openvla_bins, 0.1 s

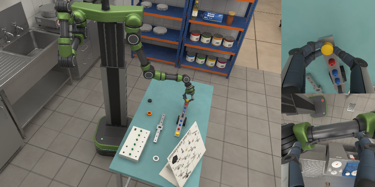R -490 -433 1620, -3 73 68, -9 67 -73, 126, tips 0 -75 146, 12 74 147, -12 74 147. L 456 61 2170, -4 73 68, 77 46 -45, 20, tips 0 19 144, 12 -18 146, -12 -19 146. Base. Camera 2451, 3 -74 -68

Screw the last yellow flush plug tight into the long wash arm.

128 128 128 128 128 128 255 128 128 128 128 128 128 128 128 128 127 128 128 128 160 157 11 128 126 128 128 130 128 128 130 128 128 128 128
